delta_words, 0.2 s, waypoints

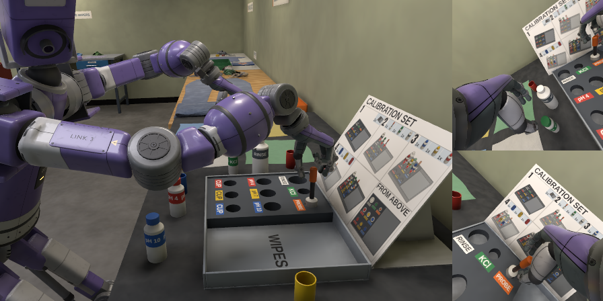R 203 356 768, 2 100 -1, 95 -2 31, 44, tips 15 17 124, 24 76 125, 6 76 125, -10 40 65. L 10 290 1039, 0 100 0, -98 0 -21, 47, tips 15 -16 125, 24 -77 126, 6 -78 125, -10 -40 66. Base. Camera 480, -1 36 93, 100 3 0

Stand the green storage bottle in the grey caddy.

R up 4 close 1t500500500i500500500m500500500r500500500 L down 2 tipaway 0t500500500i500500500m500500500r500499500 B500500500
